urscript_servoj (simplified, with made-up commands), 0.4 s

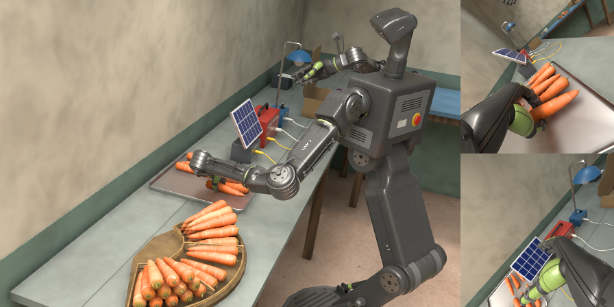R joints 82 33 -62 138 -133 91 -30, 416 11 388, 30 82 -49, 86 -45 -24, 96, tips 15 -12 123, 21 106 124, 4 106 125, -13 107 122, -28 104 102. L joints -10 52 15 82 106 -77 -86, 367 421 42, 15 -25 -96, -45 85 -29, 26, tips 15 -26 124, 24 -66 125, 7 -69 125, -10 -41 63, -21 -39 57. Torso joints 462. Base. Camera -881 1528 915, 67 -62 -41, -64 -76 9
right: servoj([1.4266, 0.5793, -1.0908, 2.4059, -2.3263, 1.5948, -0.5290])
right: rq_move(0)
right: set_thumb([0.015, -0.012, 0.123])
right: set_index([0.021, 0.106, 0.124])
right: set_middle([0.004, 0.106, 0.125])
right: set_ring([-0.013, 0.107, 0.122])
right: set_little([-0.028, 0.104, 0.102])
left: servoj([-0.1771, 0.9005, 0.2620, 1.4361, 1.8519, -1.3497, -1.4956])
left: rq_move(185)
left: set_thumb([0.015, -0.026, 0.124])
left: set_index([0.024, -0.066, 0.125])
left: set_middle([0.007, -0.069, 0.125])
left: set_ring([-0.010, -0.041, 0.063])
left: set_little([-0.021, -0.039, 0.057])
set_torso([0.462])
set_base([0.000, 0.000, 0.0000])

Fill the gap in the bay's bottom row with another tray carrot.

left: servoj([-0.4028, 0.9610, 0.4746, 1.7086, 1.7918, -1.1881, -1.1056])
left: rq_move(223)
left: set_thumb([0.017, -0.041, 0.121])
left: set_index([0.023, -0.058, 0.124])
left: set_middle([0.006, -0.062, 0.123])
left: set_ring([-0.010, -0.041, 0.059])
left: set_little([-0.021, -0.040, 0.053])
